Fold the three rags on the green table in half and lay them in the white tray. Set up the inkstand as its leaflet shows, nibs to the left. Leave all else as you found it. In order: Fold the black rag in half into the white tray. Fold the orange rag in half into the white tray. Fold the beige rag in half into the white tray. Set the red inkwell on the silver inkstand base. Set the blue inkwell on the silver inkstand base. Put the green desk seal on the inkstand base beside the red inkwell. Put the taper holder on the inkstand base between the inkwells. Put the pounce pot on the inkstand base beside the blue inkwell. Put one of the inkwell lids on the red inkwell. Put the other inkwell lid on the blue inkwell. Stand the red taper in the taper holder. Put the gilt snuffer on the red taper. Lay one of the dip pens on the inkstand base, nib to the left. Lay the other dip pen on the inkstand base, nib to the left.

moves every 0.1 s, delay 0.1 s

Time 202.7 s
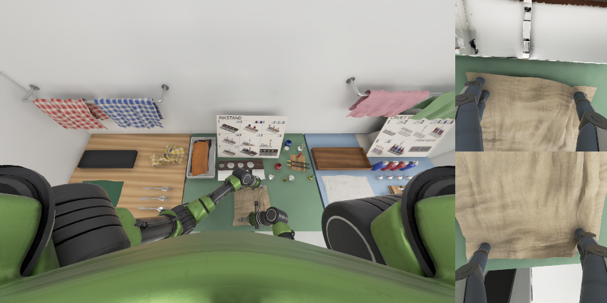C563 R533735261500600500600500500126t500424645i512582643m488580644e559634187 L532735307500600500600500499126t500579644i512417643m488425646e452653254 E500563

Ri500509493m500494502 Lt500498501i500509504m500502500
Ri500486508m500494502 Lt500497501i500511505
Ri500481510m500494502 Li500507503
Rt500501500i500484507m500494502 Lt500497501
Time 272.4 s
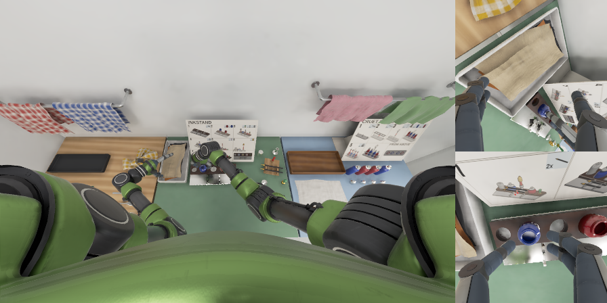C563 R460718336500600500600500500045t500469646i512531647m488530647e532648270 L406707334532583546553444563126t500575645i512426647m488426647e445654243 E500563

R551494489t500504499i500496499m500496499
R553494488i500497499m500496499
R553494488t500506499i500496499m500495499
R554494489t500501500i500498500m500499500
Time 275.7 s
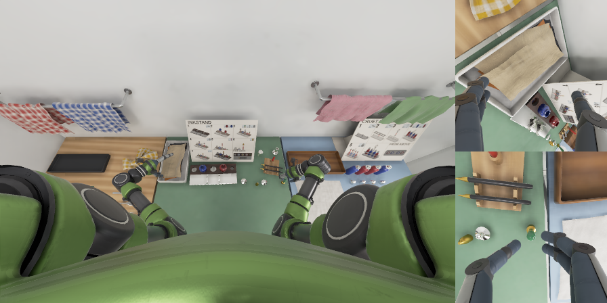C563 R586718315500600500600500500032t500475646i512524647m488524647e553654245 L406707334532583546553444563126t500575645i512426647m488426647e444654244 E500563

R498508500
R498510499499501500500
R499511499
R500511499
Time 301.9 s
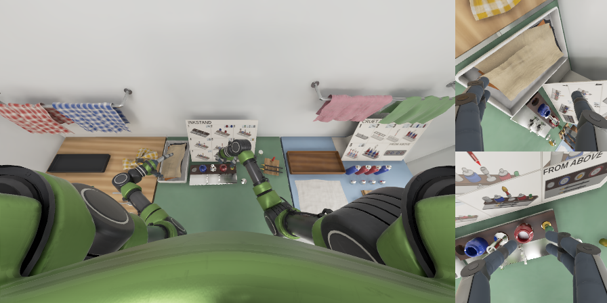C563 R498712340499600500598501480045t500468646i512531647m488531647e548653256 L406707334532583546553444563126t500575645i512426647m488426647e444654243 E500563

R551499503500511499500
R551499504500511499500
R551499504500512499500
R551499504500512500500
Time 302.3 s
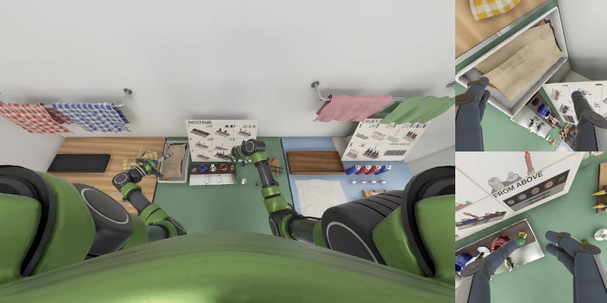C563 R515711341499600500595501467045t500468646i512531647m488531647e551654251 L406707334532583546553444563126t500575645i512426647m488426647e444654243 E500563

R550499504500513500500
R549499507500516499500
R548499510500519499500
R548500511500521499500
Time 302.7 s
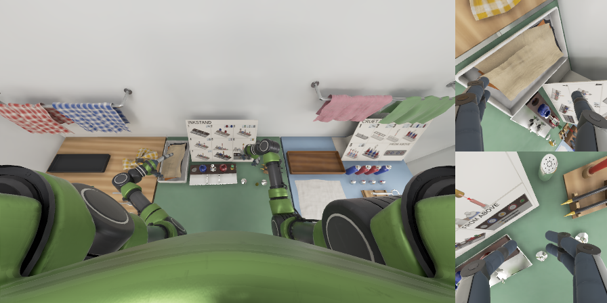C563 R532711343499600500588501452045t500468646i512531647m488531647e552654248 L406707334532583546553444563126t500575645i512426647m488426647e444654244 E500563

R548500512500521500500
R548500512500521500500
R545500514500521499500
R535504521500521499500
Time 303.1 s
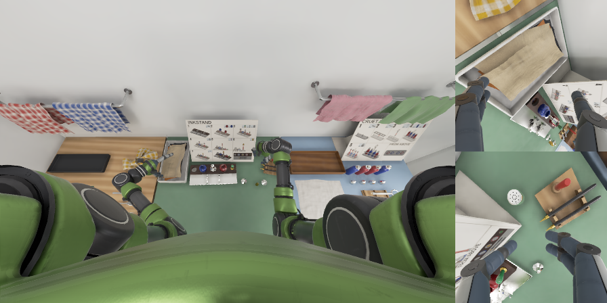C563 R549711347498600500573501432045t500468646i512531647m488531647e553654249 L406707334532583546553444563126t500575645i512426647m488426647e444654243 E500563

R522509529500519499500
R510515538500518500500
R503518541501516499500
R497520532501511499500
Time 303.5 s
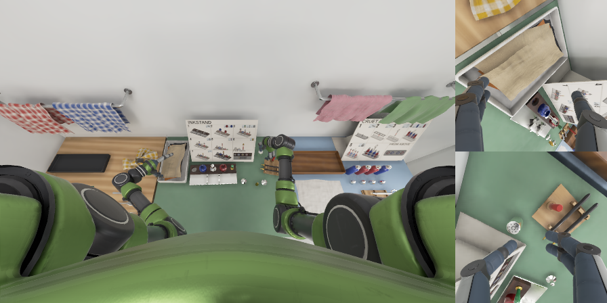C563 R556715358499600500556500417045t500468646i512531647m488531647e554653256 L406707334532583546553444563126t500575645i512426647m488426647e444654244 E500563

R494519518
R495513506
R497506501
hold
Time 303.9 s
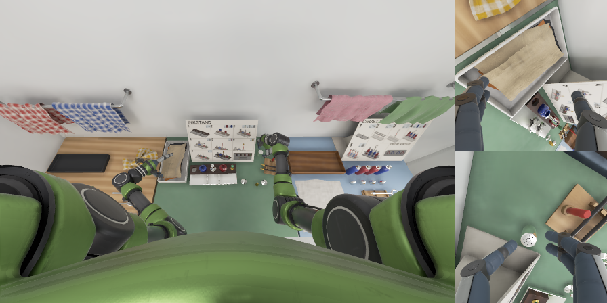C563 R555721364500600500549500413045t500468646i512531647m488531647e555652264 L406707334532583546553444563126t500575645i512426647m488426647e444654243 E500563

hold
hold
hold
hold
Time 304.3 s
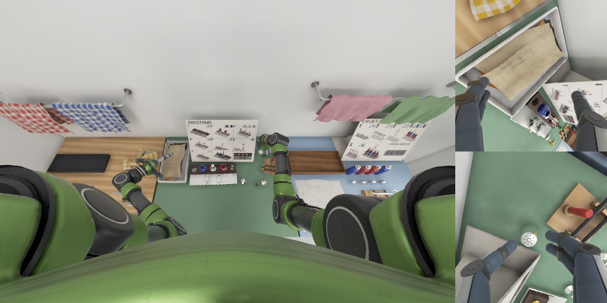C563 R555721365500600500550501413045t500468646i512531647m488531647e555652264 L406707334532583546553444563126t500575645i512426647m488426647e444654243 E500563

R499506500
R498513501
R498518501
R499519500
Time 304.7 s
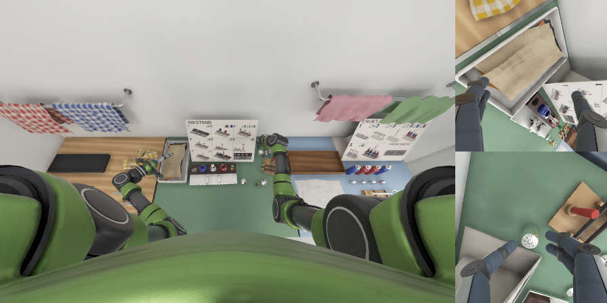C563 R554724365500600500550501413045t500468646i512531647m488531647e555652265 L406707334532583546553444563126t500575645i512426647m488426647e444654243 E500563

R500513499
hold
hold
hold
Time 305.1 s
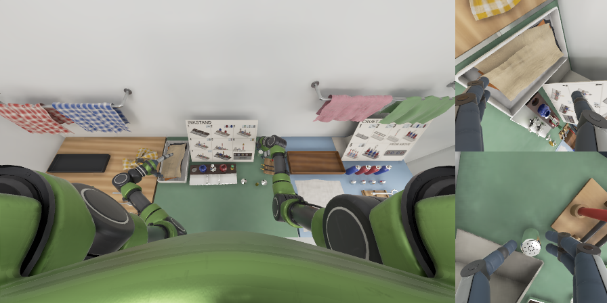C563 R554728365500600500550501413045t500468646i512531647m488531647e555651266 L406707334532583546553444563126t500575645i512426647m488426647e444654243 E500563

Rt500505500i500495500m500495500
Rt500506500
R500500499t500506500i500494500m500494500
Rt500506500i500494500m500494500
Rt500506500i500494500m500494500
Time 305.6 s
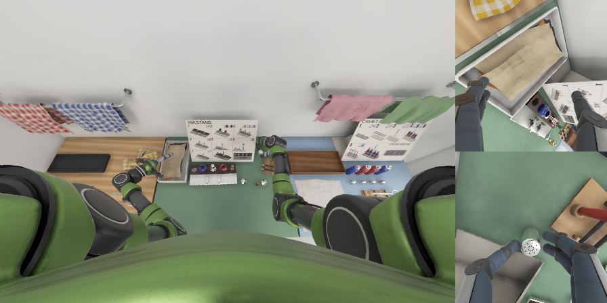C563 R554728365500600500550501413034t500475646i512525647m488525647e555651266 L406707334532583546553444563126t500575645i512426647m488426647e444654243 E500563

Rt500506500i500494500m500494500
Rt500506500i500494500m500494500
Rt500503499i500498499m500498499
Rt500506497i500496498m500496498
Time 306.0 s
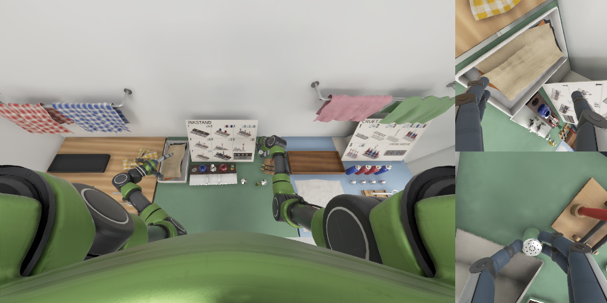C563 R554728365500600500550501413025t500478647i512521647m488521647e555652266 L406707334532583546553444563126t500575645i512426647m488426647e444654243 E500563

Rt500508497i500495498m500495498
Rt500508497
Ri500494498m500494498
hold
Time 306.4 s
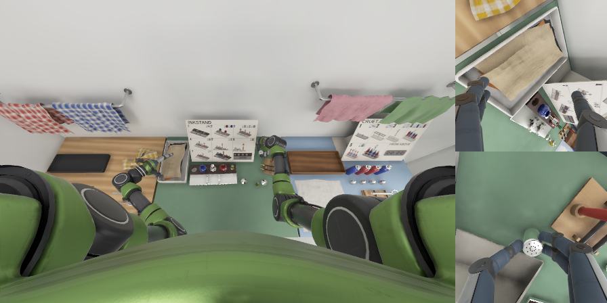C563 R554728365500600500550501413024t500480645i512521647m488521647e555651266 L406707334532583546553444563126t500575645i512426647m488426647e444654243 E500563

hold
R501494499
R502488498
R503479495
R504472490
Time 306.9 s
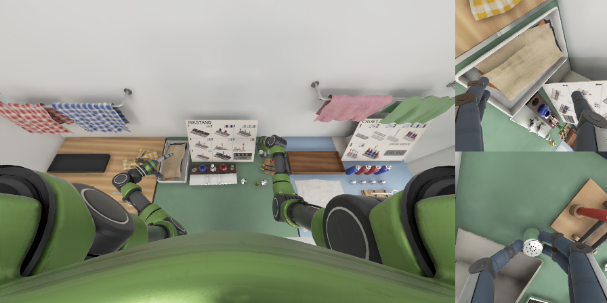C563 R554727365500600500550501413024t500480645i512521647m488521647e555652265 L406707334532583546553444563126t500575645i512426647m488426647e444654243 E500563

R503467484500498500500
R501466479500494500500
R496471476500488500500
R491477474500483500500
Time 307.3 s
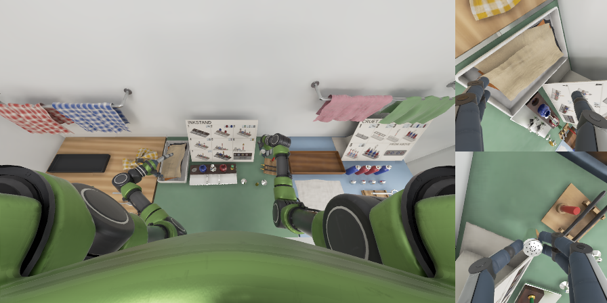C563 R555717361500600501551501414024t500480645i512521647m488521647e554653260 L406707334532583546553444563126t500575645i512426647m488426647e444654243 E500563

R487482473500480500500
R484484473499479500500
R479486476499479500500
R472490479499479500500
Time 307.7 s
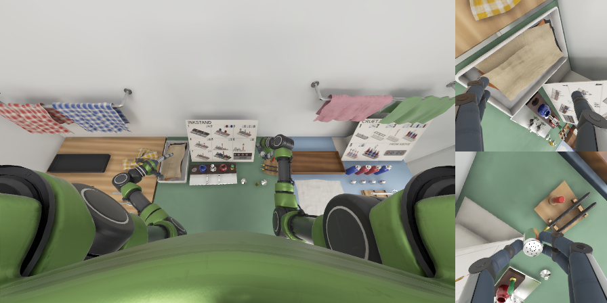C563 R551710352500600501569501427024t500480645i512521647m488521647e554654253 L406707334532583546553444563126t500575645i512426647m488426647e444654243 E500563

R464493483500479501500
R459496485500479501500
R456497486500479501500
R455497487500478500500
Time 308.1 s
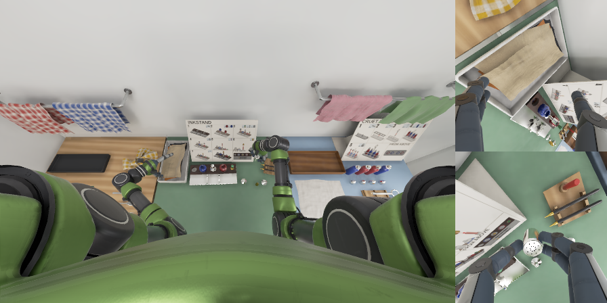C563 R540707346500600501584501446024t500480645i512521647m488521647e553654250 L406707334532583546553444563126t500575645i512426647m488426647e444654243 E500563

R454497487500478500500
R454497487500479500500
R453498488500482501500
R451498490500485501500
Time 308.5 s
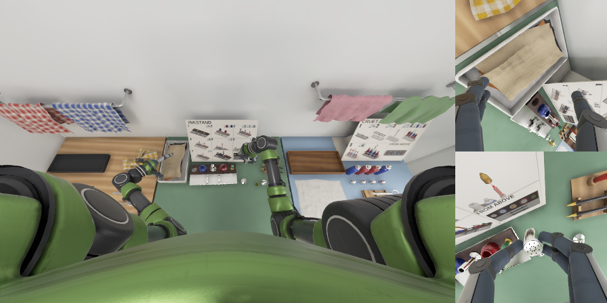C563 R524706342500600501595500470024t500480645i512521647m488521647e552654250 L406707334532583546553444563126t500575645i512426647m488426647e444654243 E500563

R448499492500488501500
R446499494500491500500
R444498495500493501500
R444499494500494501500
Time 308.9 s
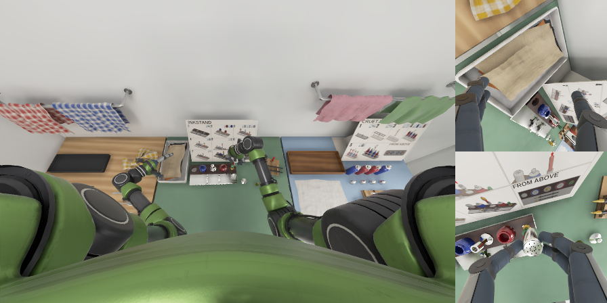C563 R507706339500600501599500485024t500480645i512521647m488521647e550654254 L406707334532583546553444563126t500575645i512426647m488426647e444654243 E500563

R443498495500495501500
R444499494500495500500
R444498495500495501500
R444499495500494501500
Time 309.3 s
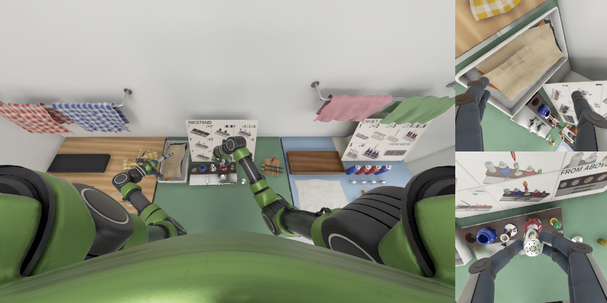C563 R487706338500600500600500492024t500480645i512521647m488521647e545653259 L406707334532583546553444563126t500575645i512426647m488426647e445654243 E500563

R445500496500495501500
R447502496500496500500
R449506497
R451510498
